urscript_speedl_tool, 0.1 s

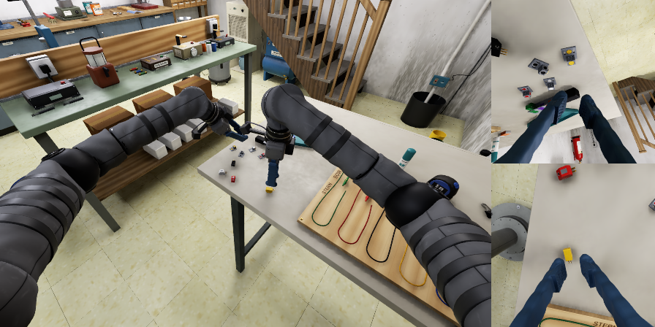R 83 492 448, 0 100 0, 26 0 97, 21. L -15 486 665, 54 74 40, -29 -28 92, 19. Camera 551, 0 69 72, 100 0 0

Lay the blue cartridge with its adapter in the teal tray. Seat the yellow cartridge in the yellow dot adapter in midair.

speedl(in_tool([0.032, -0.012, 0.034, 0.00, -0.01, -0.06]), a=5) # right
rq_move(211) # right
speedl(in_tool([0.054, 0.010, 0.009, 0.11, 0.06, -0.56]), a=5) # left
rq_move(215) # left
